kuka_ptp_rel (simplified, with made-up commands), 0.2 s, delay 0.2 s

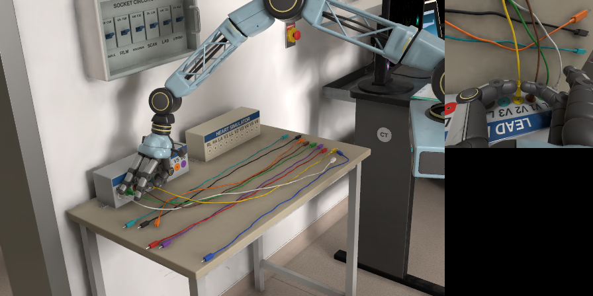R joints 10 63 18 72 -2 37 -71, 927 66 35, 17 24 -96, 32 90 28, 5, tips 0 -15 157, 30 96 176, 0 13 159, -30 102 174. Torso joints 569. Base. Camera 260 1490 799, 27 -88 -38, -96 -27 -6

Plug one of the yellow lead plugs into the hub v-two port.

PTP_REL {A1 -0.08, A2 0.52, A3 -0.02, A4 -1.09, A5 -0.04, A6 0.59, A7 -0.05}
GRIP(0.0)
